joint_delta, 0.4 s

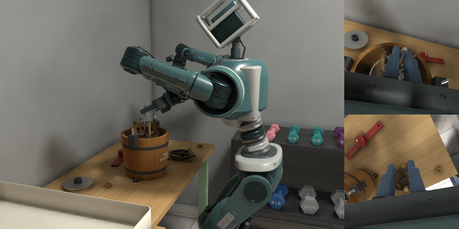R joints 98 71 -76 125 -93 97 71, 411 -298 332, 34 -5 -94, -30 -95 -6, 22. L joints 112 10 -114 134 -138 100 130, 415 31 287, 89 3 -46, 4 -100 0, 9. Torso joints 364. Base. Camera -225 1428 634, 33 -91 -23, -94 -34 -1

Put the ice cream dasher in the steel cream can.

R501500500500501500500500 L428458414469415505557491
